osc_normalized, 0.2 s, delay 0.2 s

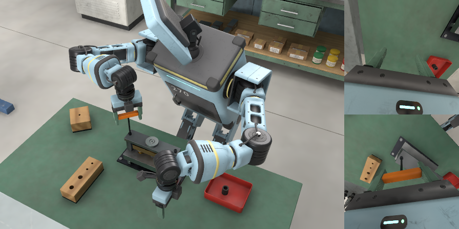R 419 -86 234, 0 -1 -100, -83 56 0, 83. L 615 257 185, 0 0 -100, -99 -17 0, 78. Base. Camera 1128 655 1212, -58 -43 -69, -60 80 0

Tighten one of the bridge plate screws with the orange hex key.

[0.004, -0.006, 0.003, -0.001, -0.001, -0.629, -0.33, 0.000, 0.000, 0.000, 0.000, 0.000, 0.000, -0.42, 0.000, 0.000, 0.000]
